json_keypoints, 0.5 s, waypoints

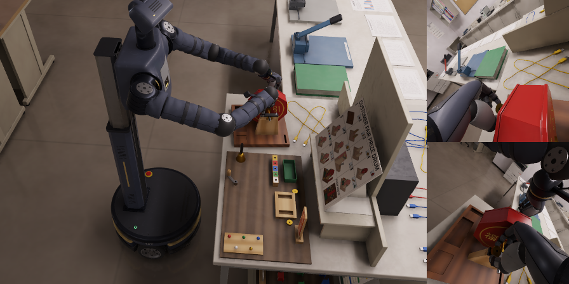R 566 102 177, 0 -1 -100, 3 100 -1, 10, tips 15 28 125, 16 63 125, 7 44 73, -10 40 65, -21 39 58. L 617 256 179, 0 0 -100, -70 -71 0, 10, tips 16 -29 125, 15 -64 126, 6 -43 74, -10 -40 66, -21 -39 59. Base. Camera 425 -1412 1535, -4 69 -73, 100 8 2
{"right": {"points": [565.6, 102.4, 297.0, 565.6, 86.7, 177.1, 566.6, 116.7, 176.9], "thumb": [15.5, 28.5, 124.6], "index": [15.6, 63.3, 125.3], "middle": [6.6, 43.6, 73.4], "ring": [-9.8, 40.4, 64.8], "little": [-21.5, 38.9, 58.5]}, "left": {"points": [617.8, 256.1, 299.3, 606.6, 245.2, 179.3, 627.9, 266.7, 179.2], "thumb": [15.5, -28.6, 124.6], "index": [15.4, -64.4, 125.7], "middle": [5.8, -43.4, 74.0], "ring": [-9.6, -40.2, 65.9], "little": [-21.4, -39.2, 59.5]}, "base": [0.0, 0.0, 0.000]}

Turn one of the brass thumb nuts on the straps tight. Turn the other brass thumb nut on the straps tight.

{"right": {"points": [567.1, 101.9, 296.9, 561.4, 93.7, 176.9, 573.2, 109.8, 176.9], "thumb": [16.3, 42.8, 120.7], "index": [16.9, 49.9, 121.3], "middle": [6.7, 43.7, 67.5], "ring": [-9.7, 40.3, 58.9], "little": [-20.0, 39.9, 54.2]}, "left": {"points": [618.2, 255.1, 298.5, 607.6, 253.9, 178.5, 627.3, 257.7, 178.5], "thumb": [16.4, -41.4, 120.4], "index": [16.6, -52.0, 121.4], "middle": [5.9, -43.6, 68.8], "ring": [-9.5, -40.1, 60.4], "little": [-20.4, -40.2, 55.1]}}
